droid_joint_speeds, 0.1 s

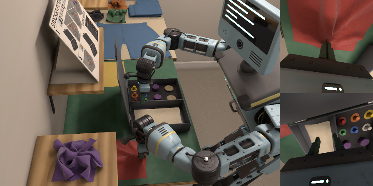R joints 120 34 -87 95 -91 92 -118, 544 -160 117, 4 0 -100, -1 -100 0, 42. L joints 111 24 -90 82 82 -85 57, 574 121 22, 1 1 -100, -1 -100 -1, 2. Torso joints 375. Base. Camera 701 902 1126, -10 -73 -67, -99 10 3

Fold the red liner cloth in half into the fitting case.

[0.00, 0.00, 0.00, 0.00, 0.00, 0.00, 0.00, 0.61, -0.04, 0.21, 0.01, 0.57, -0.07, -0.04, 0.35, 0.97, 0.000, 0.000, 0.000, 0.00]
